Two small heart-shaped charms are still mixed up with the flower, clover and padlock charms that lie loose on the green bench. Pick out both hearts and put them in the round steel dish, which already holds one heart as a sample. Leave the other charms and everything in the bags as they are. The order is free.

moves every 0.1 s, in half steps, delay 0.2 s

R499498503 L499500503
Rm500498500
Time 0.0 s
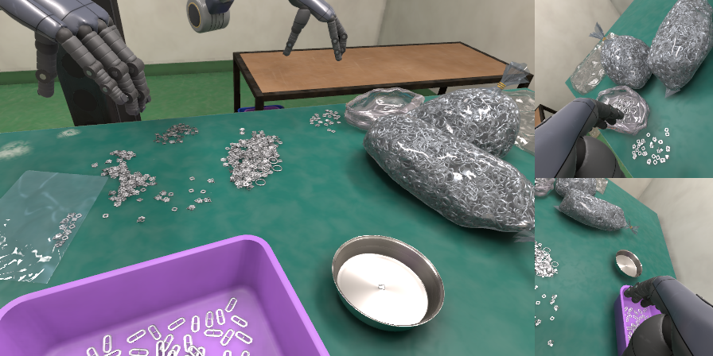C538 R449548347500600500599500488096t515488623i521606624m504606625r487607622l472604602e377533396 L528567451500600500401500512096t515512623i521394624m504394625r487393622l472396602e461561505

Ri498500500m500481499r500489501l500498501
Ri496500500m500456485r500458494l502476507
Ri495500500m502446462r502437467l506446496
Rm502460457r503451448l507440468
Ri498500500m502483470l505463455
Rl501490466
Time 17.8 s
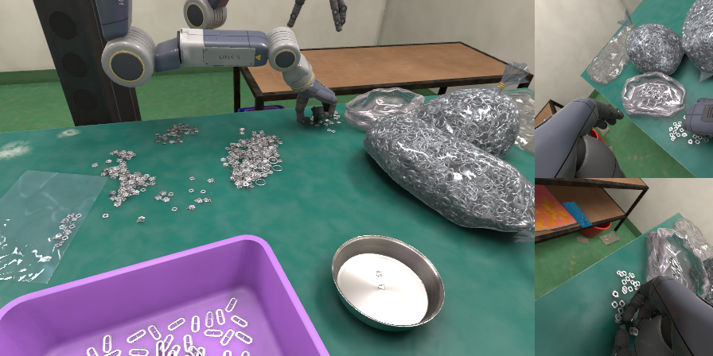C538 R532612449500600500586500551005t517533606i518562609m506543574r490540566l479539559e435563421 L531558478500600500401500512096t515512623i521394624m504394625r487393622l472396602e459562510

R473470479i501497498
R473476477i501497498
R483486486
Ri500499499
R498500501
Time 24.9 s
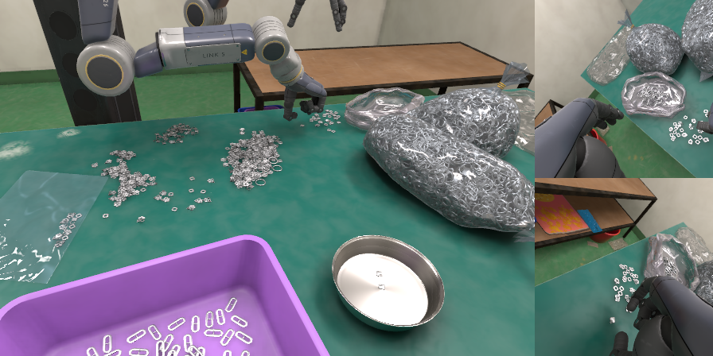C538 R523605442500600500579500561014t517530606i516575608m506543574r490540566l479539559e429563408 L531558477500600500401500512096t515512623i521394624m504394625r487393622l472396602e459562510

R508500508500470500500t501506497i501495497m500500498r500500498l500500498
R507500506499470498500t500500501i500496500m500500501r500500501l501500500e533494557
R504500505499470498500t500500501i500496501m500500501r500500501l500500501
R504500505500472500500t500497501i500501501r500500501l500500501
R503498503500480500500t500506497i501494497m500500498r500500498l500500499
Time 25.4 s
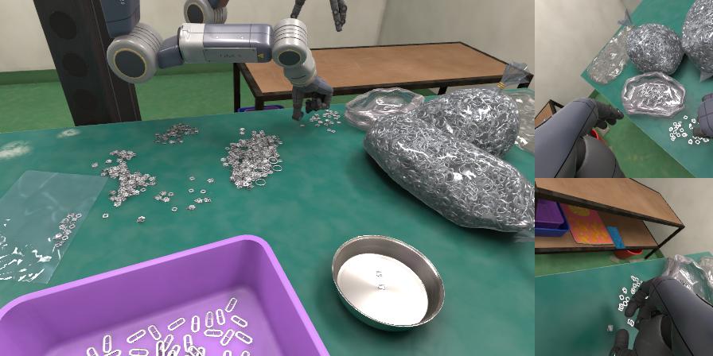C538 R526605444500600500561500579007t518533605i518566606m506543573r490540565l479539558e437562424 L531558478500600500401500512096t515512623i521394624m504394625r487393622l472396602e459562510

R503498501499488498500t500500501i500498500m499500500r500500499l501500500
Rt500503499i501495499m500500499r500500499l500500499
Rt500497502i500501502m500500501r500500501l500500501
hold
Rt500497501i499502501
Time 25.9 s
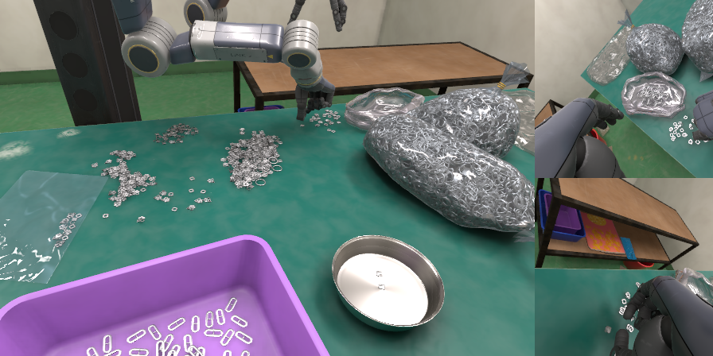C538 R527605445501600500548500588005t518533606i518562607m506543573r490540565l479539559e442561430 L531558478500600500401500512096t515512623i521394624m504394625r487393622l472396602e459562510

R498502501
R495510504501500502500
R492518506
R491524504
R492524501500502500500
R494520502
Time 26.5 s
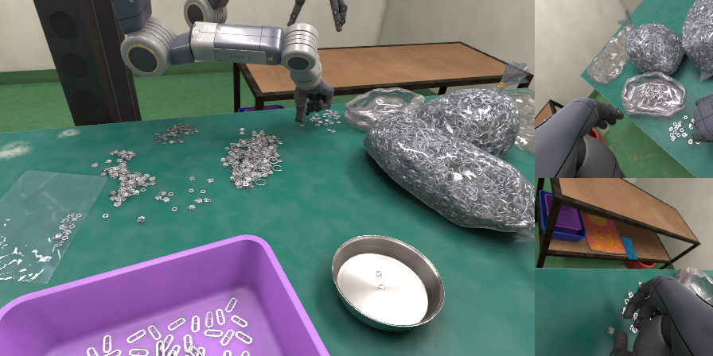C538 R526608445500600500548500588008t518530606i518563608m506543574r490540566l479539560e442561429 L531558478500600500401500512096t515512623i521394624m504394625r487393622l472396602e459562510

R496516502
R498512501
R498508501
hold
hold
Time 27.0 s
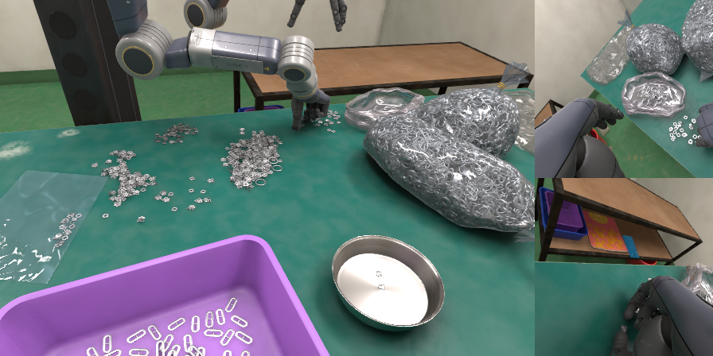C538 R525613446499600500548500588008t518530606i518563608m506543574r490540566l479539560e440562428 L531558478500600500401500512096t515512623i521394624m504394625r487393622l472396602e459562510

R499502498t500504500i500497501
Rt500505500i501496501
Ri501496500
Ri501495500
Rt500501500i500495500
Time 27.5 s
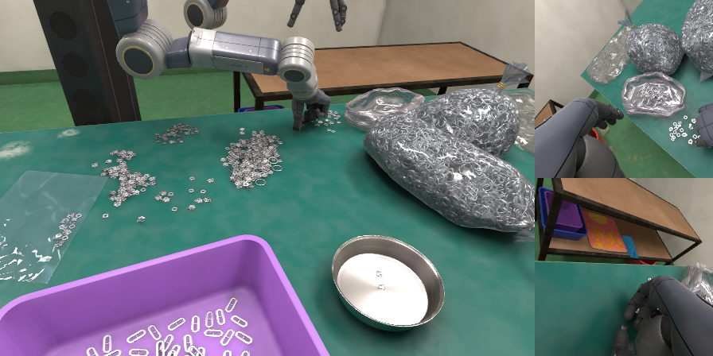C538 R526613446500600501548500587006t518532606i518562608m506543574r490540566l479539560e440562428 L531558478500600500401500512096t515512623i521394624m504394625r487393622l472396602e459562510

Rt500501500
Rt500502500i500495500
Rt500503500i501495500
Rt500501500i500498500
Rt500501498i500498498r500500499l500500499
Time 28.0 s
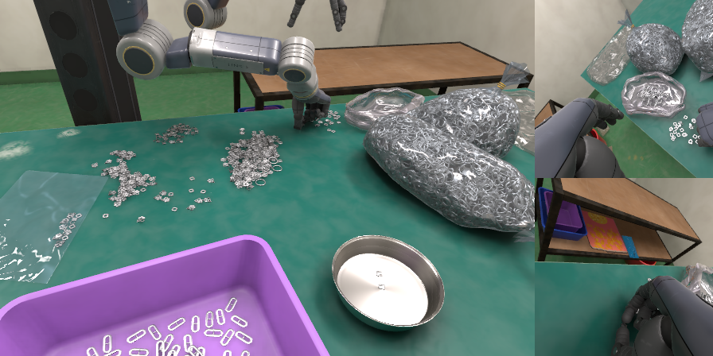C538 R526613446500600501548499587000t518536606i518557608m506543574r490540566l479539560e440562428 L531558478500600500401500512096t515512623i521394624m504394625r487393622l472396602e459562510

Rt500503497i500497497m500500497r500500497l501500497
R497496497
R497488497i501496499m500500497r500500497l501500497
R498482501m500500497r500500497
R500480500m500500497r500500497l500500498
